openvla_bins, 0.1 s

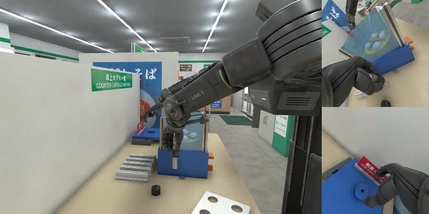R -62 94 1159, -2 99 15, -99 -4 15, 58, tips 13 4 105, 19 74 105, 5 75 105, -8 33 56, -18 33 50. L 53 153 616, -1 99 14, 12 14 -98, 21, tips 13 -23 104, 18 -57 105, 3 -57 105, -10 -51 102, -23 -53 92. Base. Camera 1142, 1 -99 -14

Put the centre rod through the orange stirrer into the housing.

128 128 128 128 128 128 185 128 128 128 128 128 128 128 128 128 128 128 128 128 128 128 130 110 132 128 128 128 22 128 128 128 128 128 128 128 128 128 128 128 128 128 128 128 128 128 128
